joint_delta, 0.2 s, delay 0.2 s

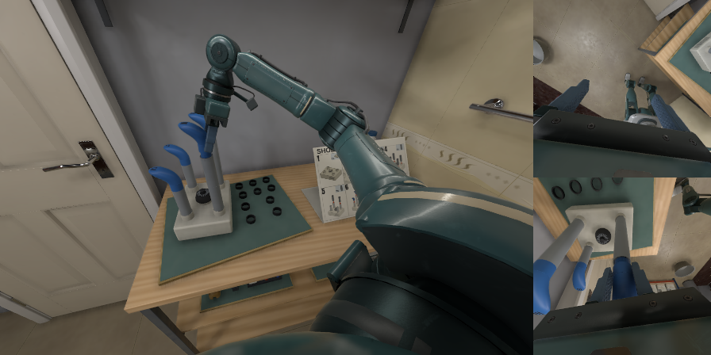R joints 94 46 -65 85 97 -99 -29, 528 -226 347, 17 30 -94, -94 35 -6, 34. L joints -23 143 40 74 136 -105 20, 434 324 496, 0 0 -100, 0 -100 0, 110. Torso joints 467. Base. Head -41 36. Camera 94 -57 550, 61 -53 -58, -66 -75 0

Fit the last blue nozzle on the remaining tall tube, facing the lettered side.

R505453483411521445485490 L498502500496500499499500 B500500500
